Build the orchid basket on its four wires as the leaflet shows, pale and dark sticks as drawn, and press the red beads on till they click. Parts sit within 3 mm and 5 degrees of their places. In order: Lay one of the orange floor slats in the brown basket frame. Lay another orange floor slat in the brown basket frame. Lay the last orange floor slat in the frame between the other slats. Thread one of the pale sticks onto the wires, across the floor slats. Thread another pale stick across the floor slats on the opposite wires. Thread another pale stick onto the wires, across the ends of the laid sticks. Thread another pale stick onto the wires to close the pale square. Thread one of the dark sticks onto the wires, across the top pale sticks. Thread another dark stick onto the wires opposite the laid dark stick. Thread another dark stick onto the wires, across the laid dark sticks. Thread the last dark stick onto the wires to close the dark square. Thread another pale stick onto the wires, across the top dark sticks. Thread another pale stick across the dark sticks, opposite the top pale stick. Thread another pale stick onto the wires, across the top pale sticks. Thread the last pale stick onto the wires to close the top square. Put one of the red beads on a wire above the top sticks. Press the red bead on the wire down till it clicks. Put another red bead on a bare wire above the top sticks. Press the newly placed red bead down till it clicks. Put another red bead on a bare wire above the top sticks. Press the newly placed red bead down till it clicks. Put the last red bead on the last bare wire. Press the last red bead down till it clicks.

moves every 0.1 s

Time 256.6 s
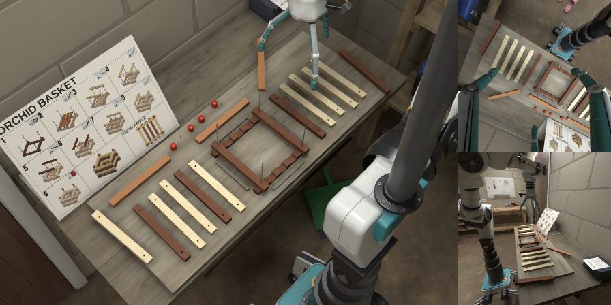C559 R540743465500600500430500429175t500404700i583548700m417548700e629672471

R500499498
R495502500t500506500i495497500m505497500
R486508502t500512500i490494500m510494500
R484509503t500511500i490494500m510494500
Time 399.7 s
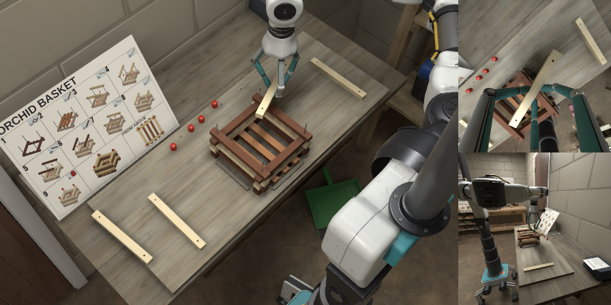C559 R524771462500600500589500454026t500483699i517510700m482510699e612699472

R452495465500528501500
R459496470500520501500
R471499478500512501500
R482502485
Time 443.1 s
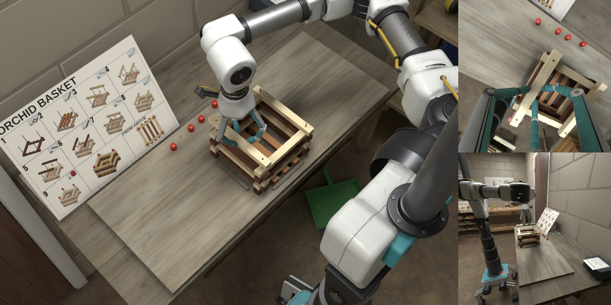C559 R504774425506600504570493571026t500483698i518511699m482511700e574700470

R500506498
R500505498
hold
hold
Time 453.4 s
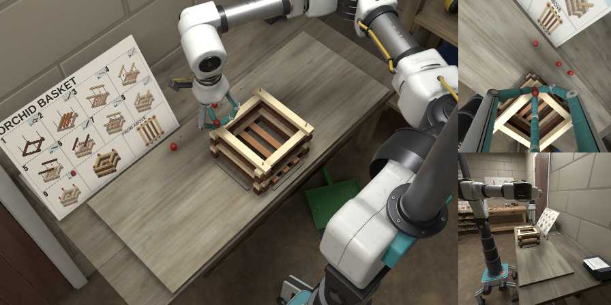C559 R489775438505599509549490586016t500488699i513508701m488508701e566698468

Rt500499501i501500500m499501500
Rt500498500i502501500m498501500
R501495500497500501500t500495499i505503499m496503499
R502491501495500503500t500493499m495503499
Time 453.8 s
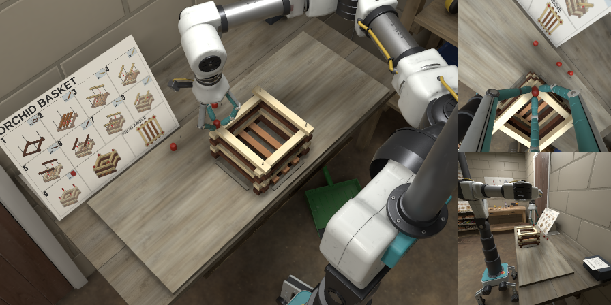C559 R489774438505600508549491586022t500484700i516509701m485509700e566698469

R504488506493500504500t500495500i503501499m497502499
R507488509494500504500i500500499m499500500
R508493511
R507499511498500501500
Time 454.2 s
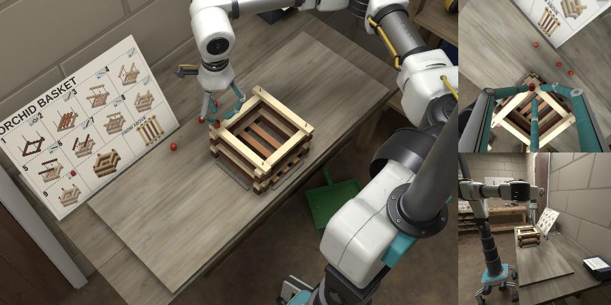C559 R491771441500600501550499587029t500479700i518510700m482511700e574698471

R504505507
R501508502
R500509499
R501511499
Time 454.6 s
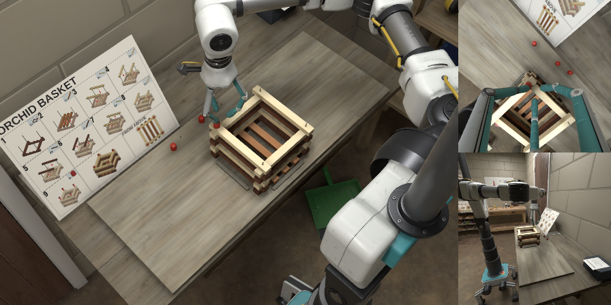C559 R491772443500600499550501587028t500481699i518510700m482510700e576699471

R501511500
hold
Rt500497502
Rt500496503
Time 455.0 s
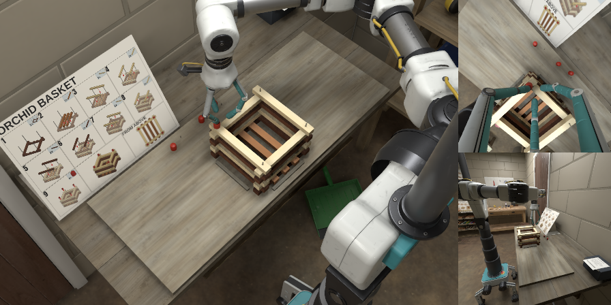C559 R491773442499600499549502587027t500482698i518510700m482510700e576699471

hold
Rt500495503
hold
R501509501t500494503
R501504501
R501499502
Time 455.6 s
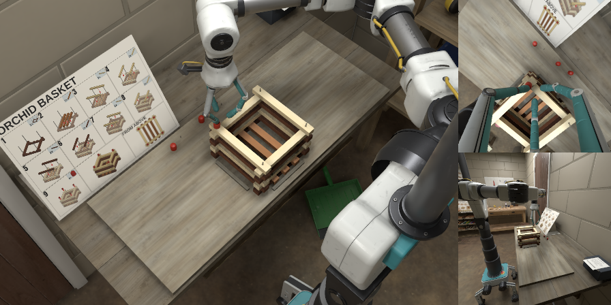C559 R492772443499600499549502587028t500480700i518510700m482510700e576699471

R499498508502502499500t500494503
R497499517501504499500
R495506531501508499500t500498501
R493515542501512499500t500501500
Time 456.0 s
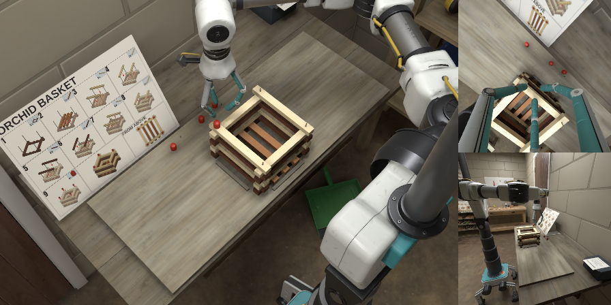C559 R490773451500600499555501584032t500475702i518510700m482510700e577699471

R492523550501516500500t500504498
R492528554501518500500t500504498
R492535553501519501500
R493540548501519500500
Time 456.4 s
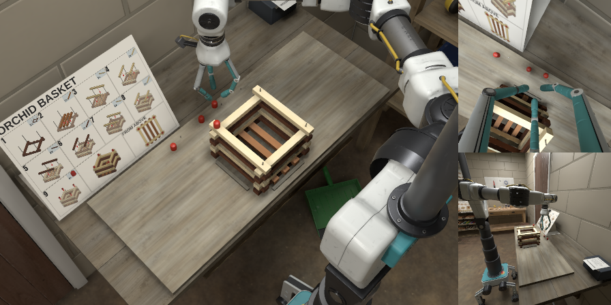C559 R487785470500600499572501569029t500479700i518510700m482510700e576704471

R494544536501517500500
R496542523501513500500
R498534511501508501500
R500523503
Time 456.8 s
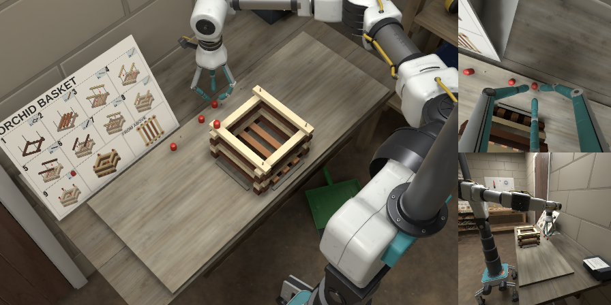C559 R486799479500600499582500558029t500479700i518511700m482510700e573711469

R500512499
hold
hold
hold
hold
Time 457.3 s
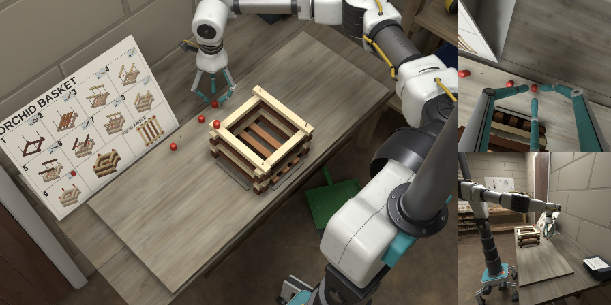C559 R486801479500600499582500557029t500479700i518511700m482510700e573712469

R500505498
R500511497
R501516497
R501515498
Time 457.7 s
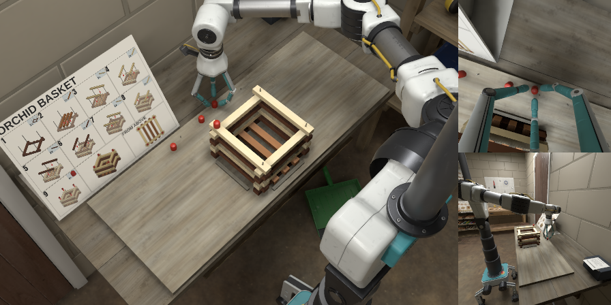C559 R486806479500600499582500558029t500479700i518511700m482510700e573714468

R501510499
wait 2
R500499498
hold
Rt500508500i493496500m507496500
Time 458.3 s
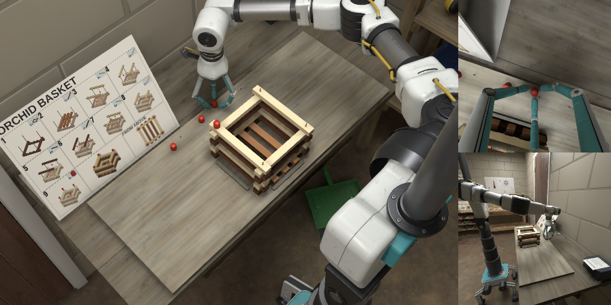C559 R486808479500600499582500557029t500479700i518511700m482510700e572715468

hold
Rt500508500i493496500m507496500
Rt500504499
Rt500506499i494496499m506496499
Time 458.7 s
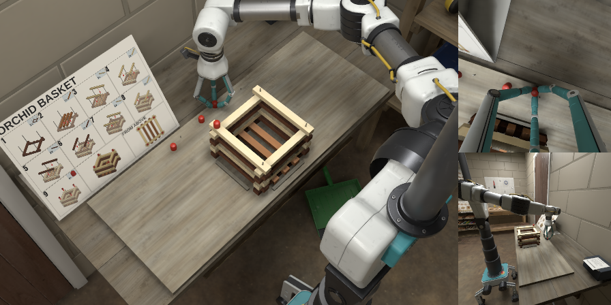C559 R486808479500600499582500557015t500487700i512507700m488507701e572715468

Rt500508497i491494497m508495497
Rt500509497i489493496m510493496
Rt500511496i488493495
Rt500511496m511492495
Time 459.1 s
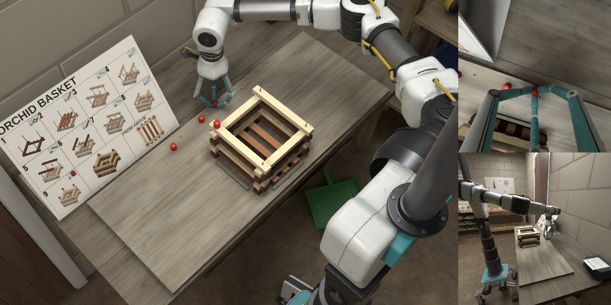C559 R486808479500600499582500557013t500488700i512507700m489507701e572715468

Rt500512496i488492495
hold
hold
R500492498
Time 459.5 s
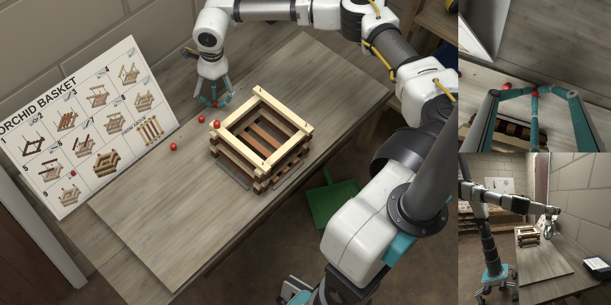C559 R486808479500600499582500557013t500489699i511507700m488507700e572715468

R501483498
R504468497
R509455495e513476507
R519445491e523471509
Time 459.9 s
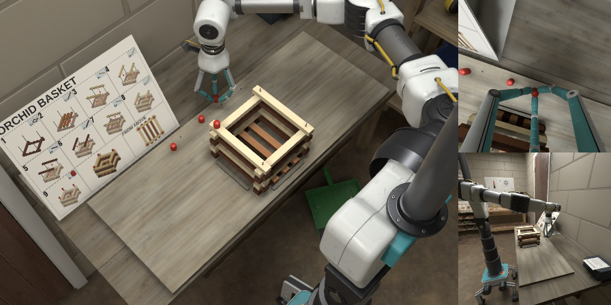C559 R487799478500600500582501558013t500489699i511507700m488507700e575710470

R529442488e533472509
R539444484
R545448482
R550454481
